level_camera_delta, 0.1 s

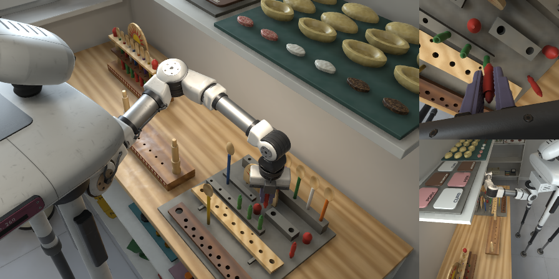R 175 942 735, 1 100 1, 99 -1 -10, 14. Base. Camera 1101, 0 69 72, 100 0 0

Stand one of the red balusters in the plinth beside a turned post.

R457497546499497501486 B500500500
